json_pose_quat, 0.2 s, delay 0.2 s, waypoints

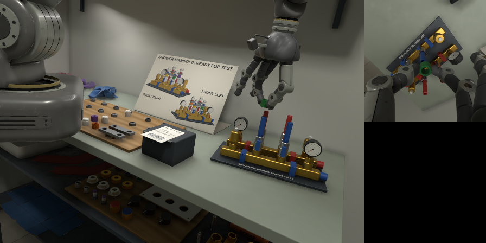R 640 -2 210, -1 4 -100, -4 100 4, 18, tips 0 -22 175, 30 94 177, 0 20 177, -30 96 176. Camera 172 -561 330, 36 88 -30, 93 -34 12
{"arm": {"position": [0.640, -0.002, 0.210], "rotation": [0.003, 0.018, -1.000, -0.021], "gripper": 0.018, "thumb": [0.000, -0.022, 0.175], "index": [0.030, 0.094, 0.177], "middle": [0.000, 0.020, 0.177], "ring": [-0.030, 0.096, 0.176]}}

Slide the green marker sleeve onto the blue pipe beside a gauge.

{"arm": {"position": [0.692, -0.050, 0.206], "rotation": [0.001, -0.022, -1.000, -0.022], "gripper": 0.003, "thumb": [0.000, -0.014, 0.172], "middle": [0.000, 0.009, 0.173]}}
